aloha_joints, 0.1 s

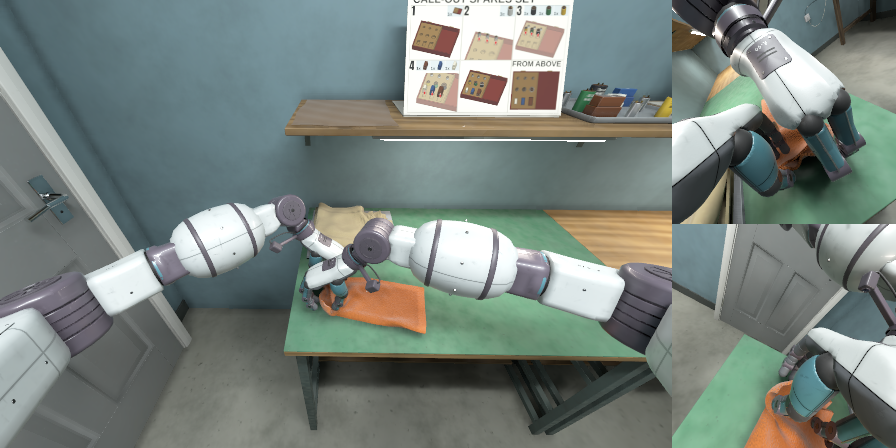R joints 94 38 -84 105 82 -51 -21, 640 30 817, 0 0 -100, 13 99 0, 36, tips 21 30 153, 30 86 155, 6 87 155. L joints 89 33 -71 86 96 -67 -55, 727 18 815, 0 0 -100, 14 99 0, 30, tips 21 -33 153, 30 -83 155, 5 -83 155. Torso joints 434. Base. Head 0 37. Camera 224 0 1402, 80 0 -60, 0 -100 0
[1.559, 0.572, -1.245, 1.498, 1.675, -1.172, -0.961, 0.25, 0.021, -0.033, 0.153, 0.030, -0.083, 0.155, 0.005, -0.083, 0.155, 1.641, 0.662, -1.467, 1.831, 1.433, -0.893, -0.358, 0.30, 0.021, 0.030, 0.153, 0.030, 0.086, 0.155, 0.006, 0.087, 0.155, 0.434, 0.000, 0.000, 0.000, 0.000, 0.648]

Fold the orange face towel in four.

[1.559, 0.577, -1.243, 1.500, 1.676, -1.174, -0.963, 0.37, 0.021, -0.025, 0.153, 0.030, -0.090, 0.155, 0.005, -0.090, 0.154, 1.643, 0.656, -1.466, 1.828, 1.432, -0.894, -0.355, 0.37, 0.021, 0.026, 0.153, 0.030, 0.090, 0.155, 0.006, 0.091, 0.155, 0.434, 0.000, 0.000, 0.000, 0.000, 0.648]
